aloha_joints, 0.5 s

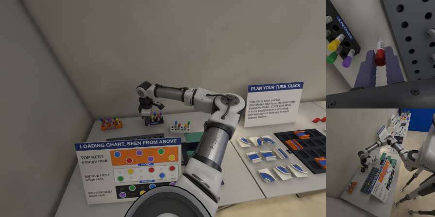R joints 36 100 -96 105 99 -81 -27, 714 143 935, -1 2 -100, -100 -8 1, 15. Torso joints 667. Base. Camera 253 8 1465, 74 7 -67, 9 -100 0
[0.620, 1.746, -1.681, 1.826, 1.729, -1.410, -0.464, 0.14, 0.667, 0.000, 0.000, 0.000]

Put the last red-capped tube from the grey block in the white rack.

[0.843, 1.730, -1.704, 1.803, 1.710, -1.400, -0.710, 0.10, 0.667, 0.000, 0.000, 0.000]
